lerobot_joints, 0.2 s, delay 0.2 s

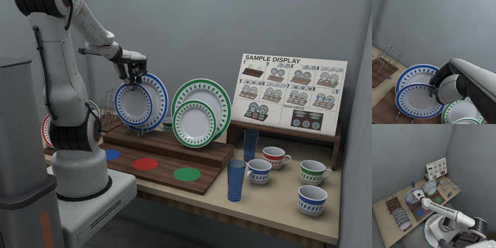R joints -23 -21 136 -68 26 68, 542 138 1042, 32 0 -95, 95 -1 32, 0, tips 21 59 175, 34 76 178, 9 78 176, -14 61 80, -31 59 72. Torso joints 454. Base. Camera -561 -622 1367, 85 40 -35, 43 -90 1
{"j1.pos": -23.4, "j2.pos": -20.7, "j3.pos": 136.5, "j4.pos": -68.5, "j5.pos": 25.9, "j6.pos": 67.6, "grip.pos": 0, "thumb_x.pos": 21.1, "thumb_y.pos": 58.7, "thumb_z.pos": 175.5, "index_x.pos": 33.8, "index_y.pos": 76.4, "index_z.pos": 177.7, "middle_x.pos": 9.1, "middle_y.pos": 78.3, "middle_z.pos": 176.5, "ring_x.pos": -14.3, "ring_y.pos": 60.6, "ring_z.pos": 79.6, "little_x.pos": -31.1, "little_y.pos": 59.1, "little_z.pos": 72.1, "t1.pos": 454.5, "forward.pos": 0.0, "left.pos": 0.0, "turn_left.pos": 0.0}

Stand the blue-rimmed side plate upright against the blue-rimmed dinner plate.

{"j1.pos": -24.2, "j2.pos": -15.7, "j3.pos": 137.1, "j4.pos": -82.0, "j5.pos": 26.7, "j6.pos": 83.5, "grip.pos": 0, "thumb_x.pos": 25.4, "thumb_y.pos": 93.0, "thumb_z.pos": 159.4, "index_x.pos": 29.2, "index_y.pos": 57.5, "index_z.pos": 169.3, "middle_x.pos": 7.8, "middle_y.pos": 63.6, "middle_z.pos": 169.2, "ring_x.pos": -14.9, "ring_y.pos": 60.5, "ring_z.pos": 79.9, "little_x.pos": -30.3, "little_y.pos": 58.7, "little_z.pos": 72.6, "t1.pos": 454.6, "forward.pos": 0.0, "left.pos": -0.1, "turn_left.pos": 0.0}
